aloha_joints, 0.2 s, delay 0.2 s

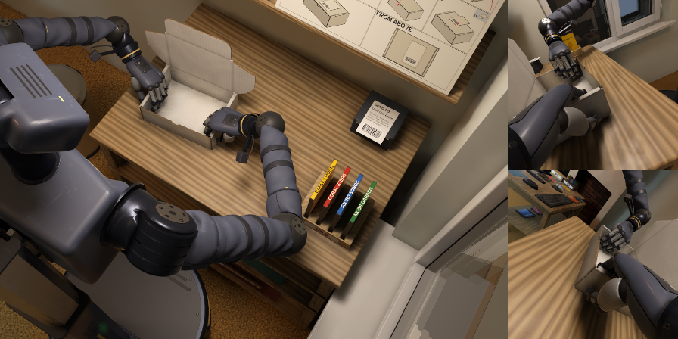R joints 39 31 -61 78 99 -58 -74, 471 -60 807, -5 23 -97, -7 97 23, 4, tips 15 39 121, 21 57 124, 4 59 123, -12 61 120, -28 62 109. L joints 56 37 -88 61 134 -68 -87, 457 161 802, -35 -20 -91, 3 97 -23, 6, tips 18 -46 123, 21 -72 124, 4 -61 128, -12 -61 121, -27 -63 109. Torso joints 760. Base. Camera -124 -498 2228, 37 19 -91, 52 -85 3
[0.976, 0.651, -1.544, 1.068, 2.333, -1.194, -1.516, 0.06, 0.018, -0.046, 0.123, 0.021, -0.072, 0.124, 0.004, -0.061, 0.128, -0.012, -0.061, 0.121, -0.027, -0.063, 0.109, 0.678, 0.548, -1.058, 1.362, 1.724, -1.013, -1.284, 0.04, 0.015, 0.039, 0.121, 0.021, 0.057, 0.124, 0.004, 0.059, 0.123, -0.012, 0.061, 0.120, -0.028, 0.062, 0.109, 0.760, 0.000, 0.000, 0.000]

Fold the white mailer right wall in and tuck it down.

[0.962, 0.627, -1.550, 1.013, 2.344, -1.220, -1.514, 0.00, 0.017, -0.058, 0.118, 0.021, -0.071, 0.124, 0.005, -0.049, 0.123, -0.012, -0.060, 0.121, -0.027, -0.063, 0.109, 0.666, 0.541, -1.041, 1.336, 1.753, -1.018, -1.319, 0.00, 0.018, 0.059, 0.112, 0.020, 0.040, 0.117, 0.005, 0.052, 0.121, -0.012, 0.060, 0.120, -0.028, 0.059, 0.108, 0.759, 0.000, 0.000, 0.000]
